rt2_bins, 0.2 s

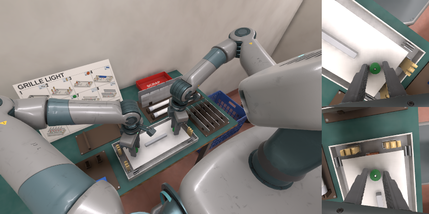R 424 -105 49, -1 0 -100, -96 27 1, 35. L 417 116 48, -1 0 -100, -70 71 0, 35. Base. Camera 54 221 734, 57 -37 -73, -51 -86 3

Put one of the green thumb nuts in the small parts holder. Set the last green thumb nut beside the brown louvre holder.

0 128 128 128 127 128 43 185 128 128 128 128 129 42 185 128 128 128
